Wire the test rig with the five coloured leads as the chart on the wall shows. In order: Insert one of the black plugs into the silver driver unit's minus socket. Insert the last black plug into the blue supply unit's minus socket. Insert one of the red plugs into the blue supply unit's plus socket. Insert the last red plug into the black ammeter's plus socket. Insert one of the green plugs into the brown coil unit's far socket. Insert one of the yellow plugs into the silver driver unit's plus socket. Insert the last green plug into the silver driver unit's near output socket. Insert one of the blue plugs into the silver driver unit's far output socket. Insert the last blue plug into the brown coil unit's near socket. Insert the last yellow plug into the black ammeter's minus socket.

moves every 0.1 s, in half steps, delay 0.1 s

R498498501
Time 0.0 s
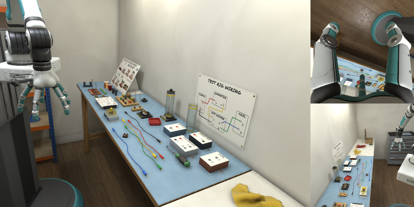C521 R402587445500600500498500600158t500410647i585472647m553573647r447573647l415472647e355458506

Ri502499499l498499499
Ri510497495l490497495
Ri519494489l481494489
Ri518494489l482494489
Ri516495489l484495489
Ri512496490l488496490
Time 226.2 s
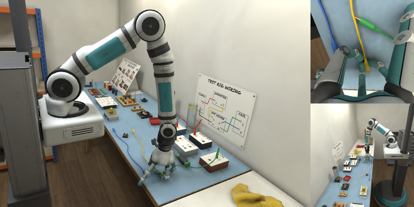C521 R516667455493600504588508454014t500493633i613463629m514518631r490512631l387463629e495507449

Rr503497501
Rr503498501
Rr503498501
Rr503498501
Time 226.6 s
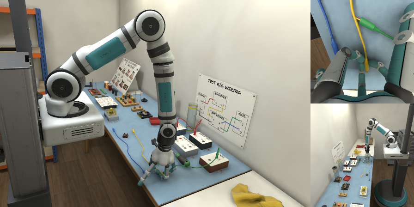C521 R516667455493600504588508454010t500496632i613463629m514519631r492509632l387463629e495507449

Rr504498501
Rr504497501
hold
Rr504497502
Rr501501500
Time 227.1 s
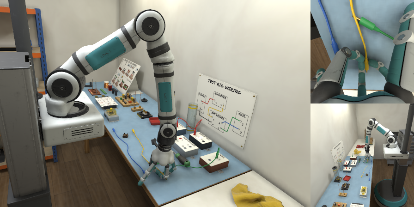C521 R516667455493600504588508454008t500495633i613463629m514519631r494506632l387463629e495506449

Rt500504496i498501502m498499499r503498497l502501502
Rt500508493i495502504m496496497r505496494l506502505
Rt500509492i493503506m495494496r506494494
Ri494502505l506502505
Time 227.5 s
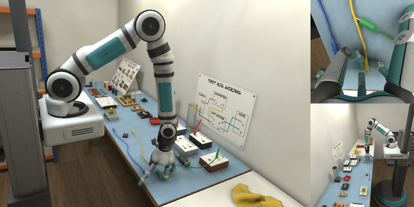C521 R516668455493600504588508454007t500497631i610464632m514518630r494506631l390464632e495507449

Ri494502505l506502505
Ri494502505m496496498l506502505
R497500500i494502505l506502504
R496494498i494502505l506502504
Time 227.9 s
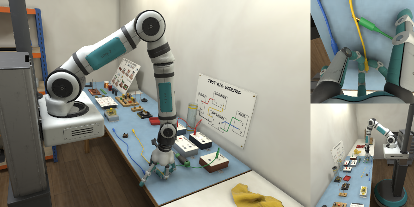C521 R516668455493600504588508454006t500497631i605466636m513517630r493506631l397466637e495507449

R496486498i494502505l506502504
R499480498i496501503l507502504
R499476498l507502504
R497470500l507502504
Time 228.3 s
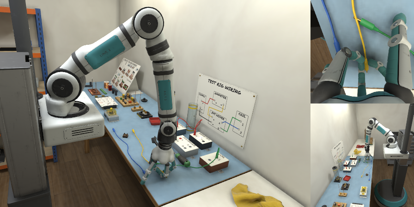C521 R516665455492600504588509454006t500497631i600468640m513517631r493506631l404469642e494505448

R499474498l506502503
R499486498
Rl502501501
Ri499500500
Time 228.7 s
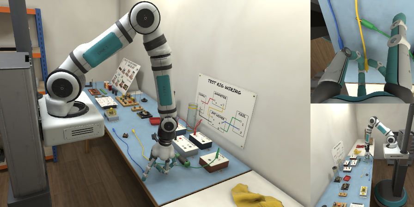C521 R516660455492600504588509454006t500497631i600468640m513517631r493506631l411471645e490501448

hold
hold
R497478505t500509492i497501502m495495496r507493494
R493454514503502500500t500512489i495502503m493493494r509491491
R491428523507502502500m493492494
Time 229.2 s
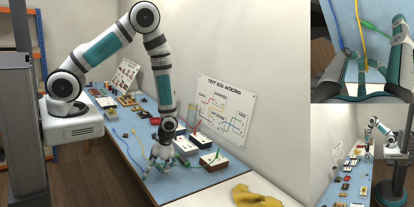C521 R516659455492600504588509454006t500497631i599468640m513517630r493506631l411471645e489499448

R490412529511504507500
R490406535513506510500i497501501
R491408542516506510500
R493412550517506512500i497501501
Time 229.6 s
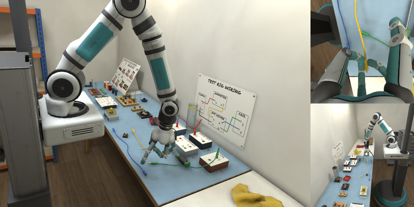C521 R514641462489599511586515452005t500498631i594470643m513516630r493505631l411471645e476488448

R493418558519506513500i497501501
R495426566520508515500
R498434575521508516500
R501440580521508516500
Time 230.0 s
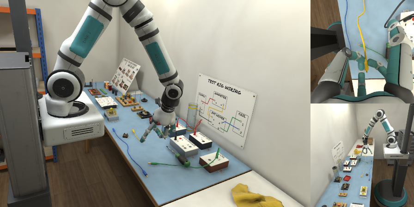C521 R512623475481595525582529451005t500498631i590471645m513516630r493505631l411471645e465481448

R508446582523508515500
R518454584524508516500
R526462585523508518500
R541474583523508518500
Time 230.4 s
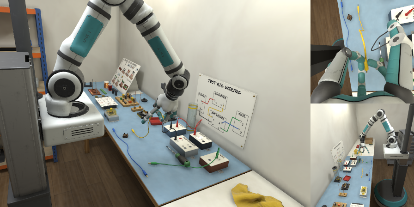C521 R514610495472587541574547452005t500498631i589471645m513516630r493505631l411471645e465481450

R551486583523508518500
R559500581521508516500
R561512577520506517500
R563528570520506517500
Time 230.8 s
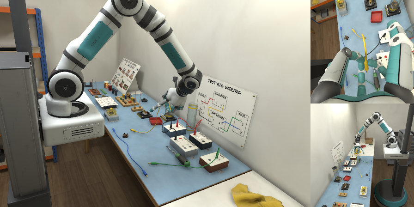C521 R524606514464575555565563457005t500498631i589471645m513516630r493505631l411471645e476489456

R564544561520506515500
R557564549517506514500
R548582538516506513500
R533594524513506510500
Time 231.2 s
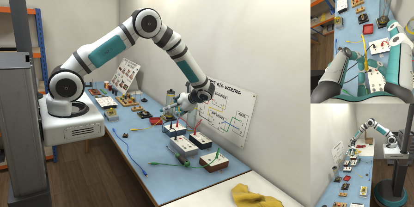C521 R538615528457562566554576464005t500498631i589471645m513516630r493505631l411471645e493508462

R520600512511506509500
R511596504508504506500
R503582500505502503500
R499558498
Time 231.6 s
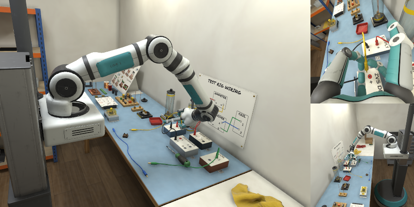C521 R543635533455553572547583469005t500498631i589471645m513516630r493505631l411471645e504529465

R497536497
R499516498
R499504498
hold
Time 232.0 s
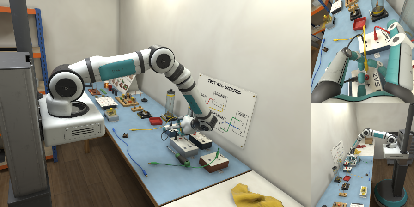C521 R543645533455552573547583470005t500498631i589471645m513516630r493505631l411471645e506537466

hold
hold
hold
hold
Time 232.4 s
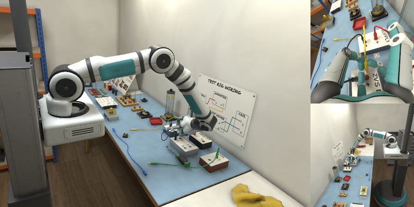C521 R543645533455552573547583470005t500498631i589471645m513516630r493505631l411471645e506537466

hold
hold
hold
R501506486498502501500
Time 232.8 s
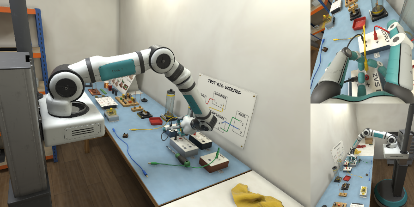C521 R543645533455552573547583470005t500498631i589471645m513516630r493505631l411471645e506537466

R504512473497504505500
R500514479
R497514490
R495510497
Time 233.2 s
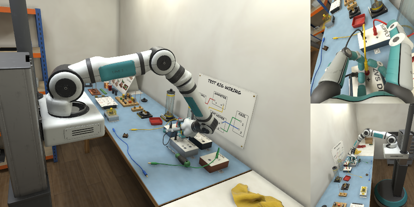C521 R544647529455552573544584468005t500498631i589471645m513516630r493505631l411471645e507538464

R496506498499500498500
R499502496495496491500
R501498492490492485500
R498496488487490482500r510490491
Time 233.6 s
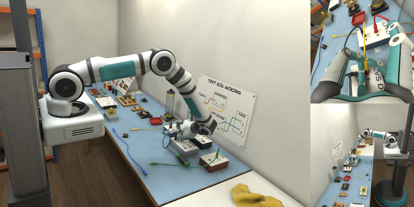C521 R543649529456554571547582467004t500498631i589471645m514514630r493505631l411471645e507538464

R498496488486490480500
R498498488485492479500t500512488
R498500488482492479500
R498500488479492478500t500513488
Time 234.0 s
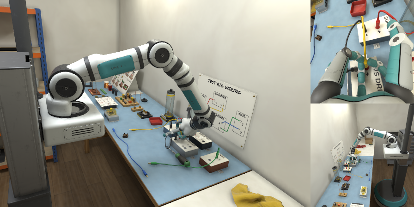C521 R543649527460568562561570463004t500497632i589471645m514514630r493505632l411471645e504531466

R498502488479494478500
R499502493487498487500
Rr510490490
hold
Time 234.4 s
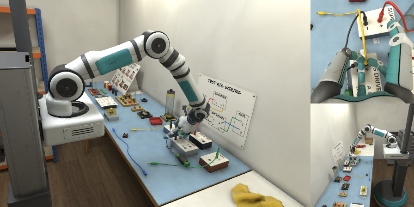C521 R543649525468580551571556457005t500497632i589471645m515514630r493505632l411471645e500523468

R499500496500500500500
hold
hold
R498502494499500490500t500515485m490492492r511488487
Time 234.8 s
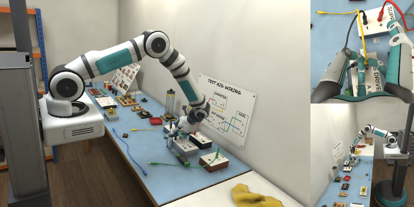C521 R544649525468580550571555457005t500497632i589471645m515514630r493505632l411471645e500523468

R497502490499498483500t500521477i501500500m486488487r515484481l499500499
R497502490498498488500t500521476m486487487r515483480
R499502493498500494500t500521476i500500501m486488487
R500502497i499500500r515483480
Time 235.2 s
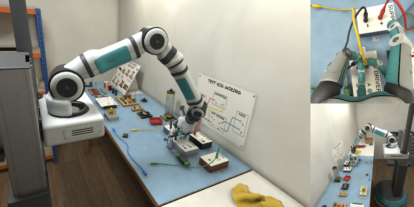C521 R543650524475583549576549457003t500498631i590471645m515512629r493505631l411471645e498520468

R500504500l500500501
R500506500i499500500
R499508498
R499508498
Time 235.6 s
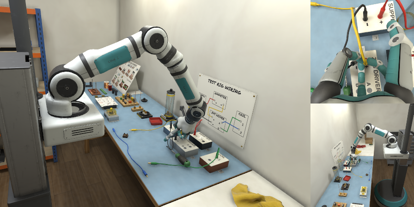C521 R544650523476584549577547457003t500498631i589471645m515511629r493505631l410470645e498520469

R499506498
R499504498l499500499
hold
hold
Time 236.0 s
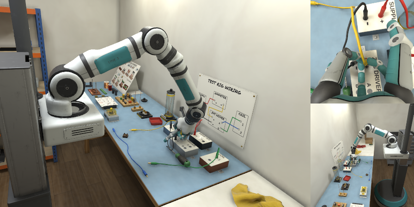C521 R544651523476584548577547457003t500498631i589471645m515511629r493505631l410471645e498520469

Rl501500500
hold
R499502498
R500500500
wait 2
R500504500
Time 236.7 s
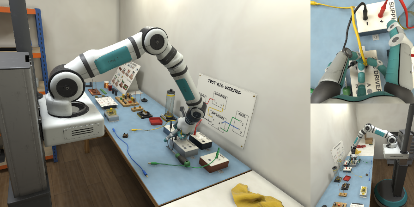C521 R544651523476584548577547456002t500498631i589471645m514511629r493505631l411471645e498520469

R500506500
R499508498
R499510498
hold
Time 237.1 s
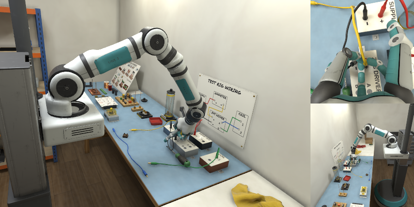C521 R544652524476584548577547457002t500498631i589471645m514510628r493505631l411471645e499521469

hold
hold
R499502498488500495500t500519480m487493492r514485483
R499500498475500489500t500517482m489494493r513486485
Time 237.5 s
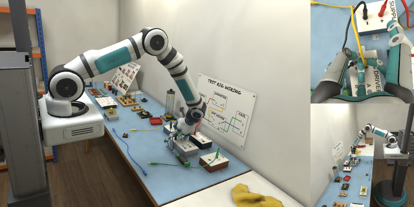C521 R544652523476585547577546456002t500498631i589471645m515510627r493505631l411471645e499521469

R498500501473498486500t500516484m489495494r513487486
R498502501472498485500t500515485m490496495r512488487
R500502500472500485500t500514486r512489488
R499502498472500485500t500514487m491497496r512489489
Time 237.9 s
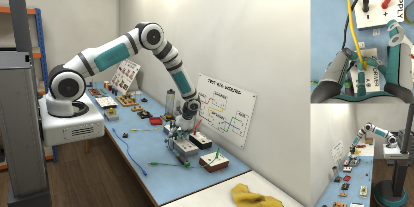C521 R544652523486595528581527449002t500498631i589471645m515510628r493505631l411471645e494517474

R499502498472500485500t500513487
R499504498473500486500m491498496r511490489
R500502497482500491500t500513487
R500502497
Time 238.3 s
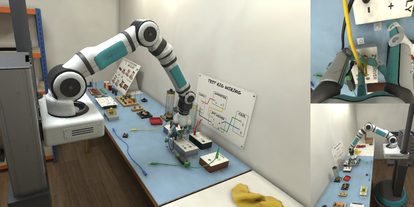C521 R544653523496600509584508446002t500498632i589471645m514510628r493505632l411471645e489515480

Rt500513488m491498497r511490490
hold
Rt500512488m492498497
Rt500506492i506498497m493499498r508494493l494498497
Rt500493498i516495491m495502502r501503498l484495491
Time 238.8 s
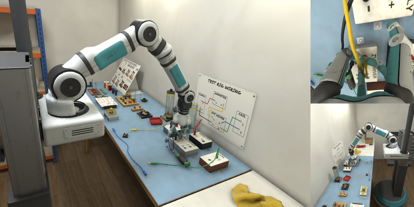C521 R544653523496600507584507445002t500498632i589471645m514510628r493505632l411471645e489515481

Rt500485501i518494489m497504504r497509501l482495489
Rt500486502i518494487m497504505r497509502l482495487
Rt500490502i510497492r497510502l489497491
Ri506498494m497503502r499508502l493498494
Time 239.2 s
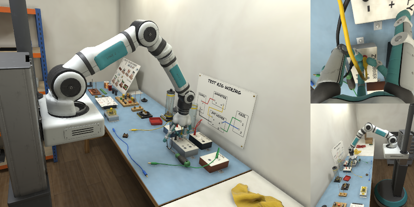C521 R544653523496600507583507445015t500486632i607465635m514512632r489509631l394466635e489515481

Rm496503501r500507501
R500494497m496503500r501502500
R508480494i504499496m496502500r501499500
R514468491i504499496m497501499r501497500
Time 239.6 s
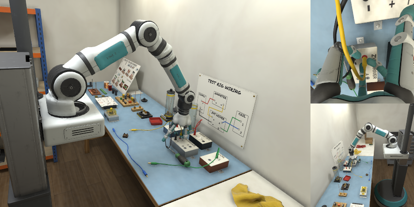C521 R544653523496600507583507445022t500482633i609465633m511516634r489517633l387464629e489515481

R509476492m499499499
R503490495m501498499
Rm502498499
Rt500501500i503499497m500497499r501498499
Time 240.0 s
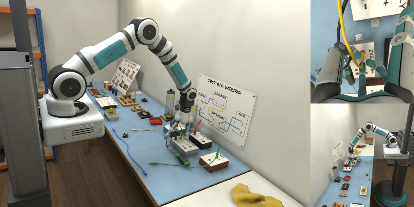C521 R546649522496600507583507445020t500482632i610465632m509516633r490515633l387463629e489513479

Rt500505500m498495499r503495499
hold
Rt500505500m497496500r503496500
Rt500505500m497496500r503496500
Rt500505500m497496500r503496500
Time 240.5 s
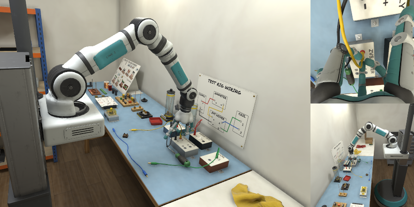C521 R546649522496600507583507445010t500487632i609465632m508511632r492510632l387463629e489513479

Rt500505500m497496500r503496500
Rt500500499m497496500r501500500
Rt500501499m499499499r501499499
Rt500507495i502499498m495495495r505495495l502501502
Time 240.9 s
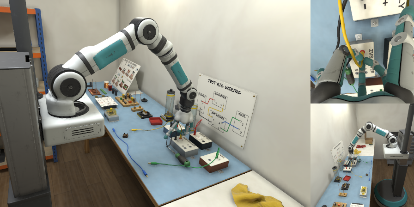C521 R547649522496600507583507445004t500490633i609465632m507508634r493508634l387463629e489513479

Rt500512491i499500501m493491491r507491492l506502505
Ri496501504
Ri494502505l506502505
R499500498i494502505l506502505
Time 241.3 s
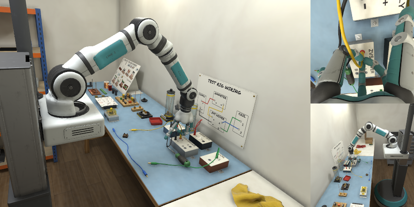C521 R547649522496600507583507445003t500491633i608465634m507508634r494508633l392465633e489513479

Ri494502504l506502505
R499502498t500511491m492491491r507491492l506502504
R499506498t500513489m491490489r508490490l506502504
R499514498t500514488i495501503m491489488r509489489l507502504
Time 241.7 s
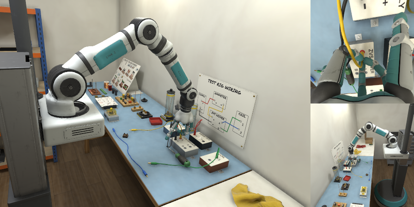C521 R547649522496600507583507445003t500491633i600468640m507508634r494508633l398467638e489513479

R497522497i494502504m490488487l507502504
R496528495r509488489l507502504
R498532494l507502504
R499528496
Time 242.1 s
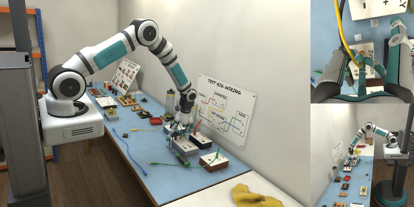C521 R547650522497600508583507445003t500491632i595469643m507507633r494508632l405469642e489514480

R497530500
R494532499
R493534498
R493534495
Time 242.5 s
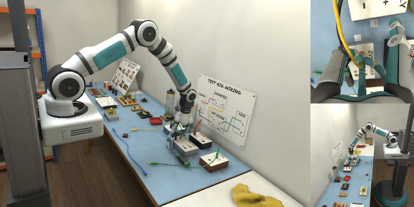C521 R547651522497600508583507445004t500491631i594470644m507507633r494508631l409471645e490515480

R496536495
hold
hold
R496518495i500500499m490489489r509489492
R496502495t500510494i505498497m493493493r506493495l495498497
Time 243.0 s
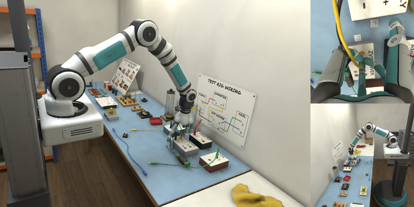C521 R547651522497600508583506445004t500490631i594470644m507507632r494508630l410471645e490515480

R496500495t500499498i511496493m499501497r500501499l487496492
R496500495t500498501i513496491m500502499r499501501l479493485
R496488495t500493501i510497493m502505499r497505501
R497470497t500489502m504508501r494509503
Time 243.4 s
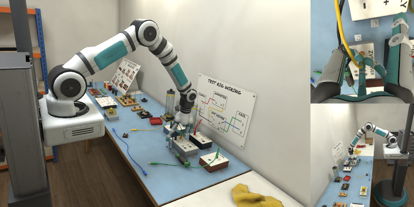C521 R547651522496600507583507445005t500490631i603466638m507508632r494508630l399467638e489514480

R499446498t500488501i505498496m505509500r494510501l495498496
R496424498t500489500m507510500r493510500
R488400495t500490500i504499497m507510500r493509500l499500499
R481384487500502500500t500493500i504499496
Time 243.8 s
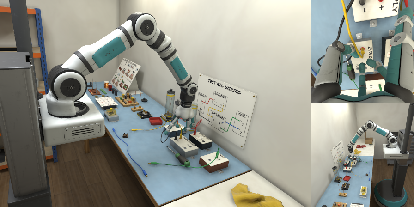C521 R546640522496600507583507445027t500477633i608465634m512517632r488518632l387463629e485507477

R469392460498520501500i504499496
R459416432498540501500
R456450419498556501500t500499500l498499498
R456478419497566503500
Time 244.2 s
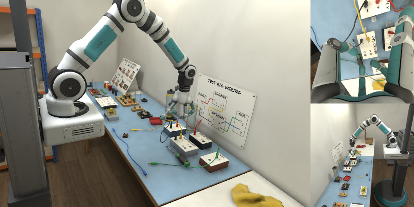C521 R540617514498600508574507433043t500471633i609465633m517524632r483524633l391465633e473491468

R461496426497570503500
R464504431498572501500l496499496
R463508434498572501500
R463514437498572501500
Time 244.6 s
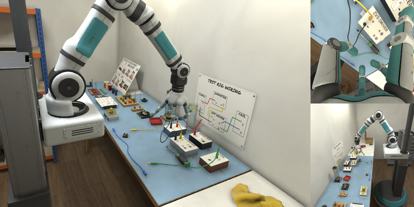C521 R531615498501600507530507405043t500470633i609465633m517524632r482524633l391464632e464483459

R464520441498572501500
R465528446501570502500
R466536447503570500500
R466546450502572499500
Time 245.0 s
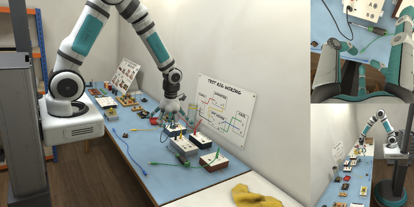C521 R523620485503600506475507403043t500470633i609465633m517524632r482524633l390464632e461480455

R470560458500572500500
R475576466503568500500
R485598482503558500500
R491610495502544499500
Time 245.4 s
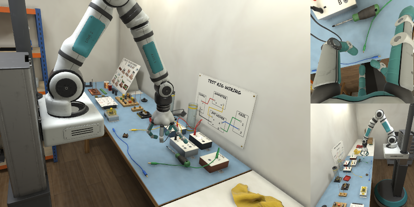C521 R517633476506600505429508430043t500470633i609465633m517524632r482524633l390464632e466483455

R497592503502524499500
R498560504
R498526501
hold
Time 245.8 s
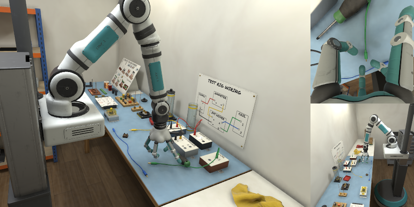C521 R516653476507600505416509447043t500470633i609465633m517524632r482524633l390464632e481494461

R499498498
hold
R500502500
R500514500500502500500
